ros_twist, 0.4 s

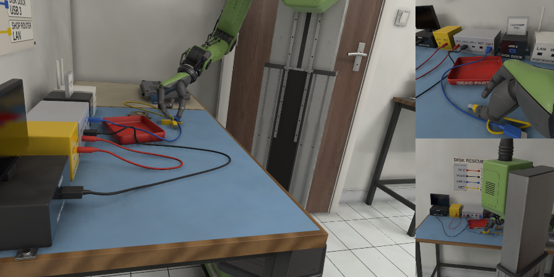R 391 -260 39, 42 42 -81, 70 -71 0, 8, tips 15 30 124, 16 63 125, 6 43 74, -10 40 66. Base. Camera 1132 177 268, -87 -37 -33, -42 90 10

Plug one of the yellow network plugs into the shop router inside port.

twist: {linear: {x: -0.002, y: 0.006, z: -0.045}, angular: {x: 0.03, y: 0.03, z: -0.01}}
gripper: {position: 0.008}
thumb: {thumb_x: -0.003, thumb_y: -0.010, thumb_z: 0.001}
index: {index_x: -0.003, index_y: 0.011, index_z: 0.003}
middle: {middle_x: 0.000, middle_y: 0.000, middle_z: 0.002}
ring: {ring_x: 0.000, ring_y: -0.001, ring_z: 0.003}
cmd_vel: {linear: {x: 0.000, y: 0.000}, angular: {z: 0.000}}
